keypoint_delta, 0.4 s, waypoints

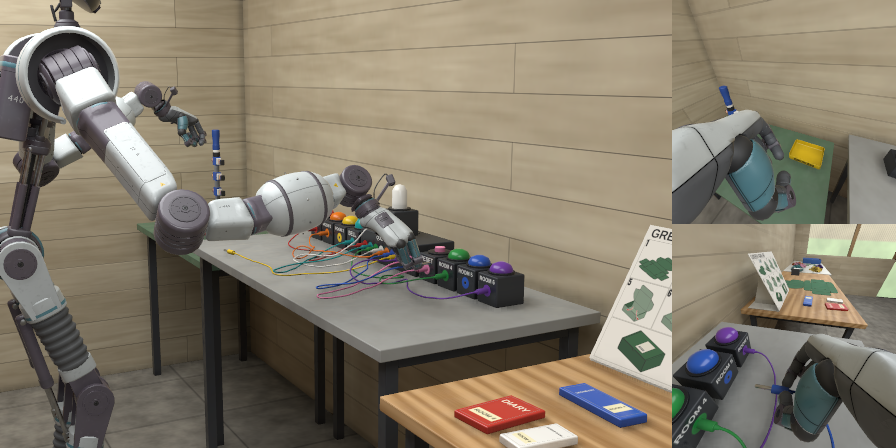R 186 470 2033, 39 89 23, 36 8 -93, 0, tips 24 43 133, 27 70 135, 9 56 79. L -490 251 3013, 43 88 -18, -38 0 -92, 10, tips 24 -37 133, 26 -80 135, 9 -54 93. Base. Camera 553, 0 17 98, 100 1 0

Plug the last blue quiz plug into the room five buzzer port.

R555539494501499503502500494t501508496i501493496m500500500 L500500500502501504498501496t500501500i500499500m499499500 B500500500
